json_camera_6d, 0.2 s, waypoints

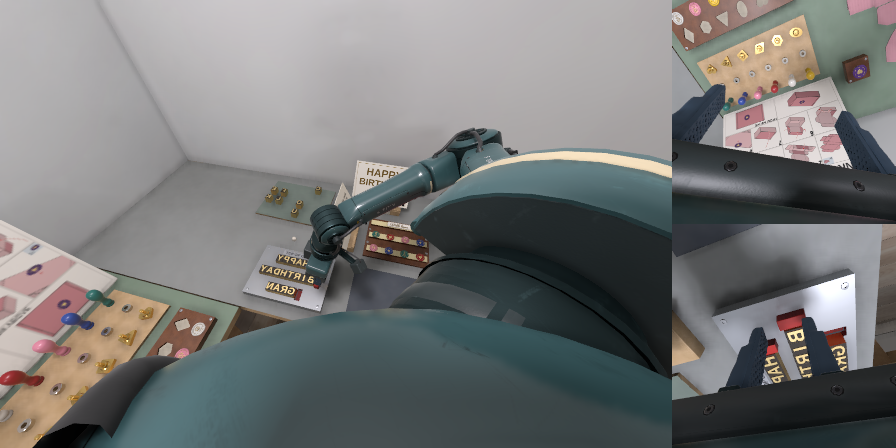R -40 131 589, -13 62 77, -31 71 -63, 36. L -561 150 125, 0 66 76, -75 50 -43, 110. Base. Head -41 49. Camera 593, 0 -66 -75
{"right": {"position": [-0.040, 0.131, 0.589], "rotation": [0.941, 0.323, -0.101, -0.313, 0.714, -0.627], "gripper": 0.036}, "left": {"position": [-0.561, 0.150, 0.125], "rotation": [0.657, 0.569, -0.494, -0.754, 0.496, -0.431], "gripper": 0.110}, "base": [0.000, 0.000, 0.000], "head": [-0.716, 0.856]}

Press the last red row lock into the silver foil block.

{"right": {"position": [0.039, 0.094, 0.613], "rotation": [0.544, 0.701, -0.460, -0.836, 0.409, -0.366], "gripper": 0.043}, "left": {"position": [-0.560, 0.150, 0.125], "rotation": [0.657, 0.570, -0.494, -0.754, 0.495, -0.432], "gripper": 0.110}, "base": [0.000, 0.000, 0.000], "head": [-0.716, 0.856]}
